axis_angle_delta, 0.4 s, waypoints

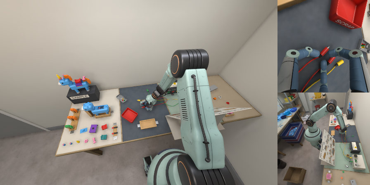R 454 68 14, 0 51 -86, 86 43 26, 26, tips 0 -20 133, 18 10 132, -18 11 133. Base. Camera 45 196 748, 61 -11 -78, -18 -98 0

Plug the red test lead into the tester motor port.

position: 0.0 0.0 -1.4; gripper: 2.0; thumb: 0.0 0.4 0.0; index: -0.4 -0.2 0.0; middle: 0.5 -0.3 0.0
base: 0.0 0.0 0.0
